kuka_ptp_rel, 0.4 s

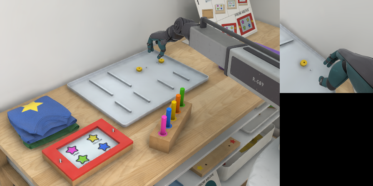R joints 21 84 218 19 -38 -28, 847 -251 83, 20 -5 -98, 98 -6 20, 39, tips 15 21 122, 24 74 123, 6 74 123, -9 31 78, -18 32 70. Torso joints 590. Base. Camera -114 811 842, 58 -59 -56, -70 -72 3

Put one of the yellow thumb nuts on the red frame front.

PTP_REL {A1 3.05, A2 0.89, A3 64.5, A4 -2.63, A5 -10.79, A6 1.55}
GRIP(39.2)
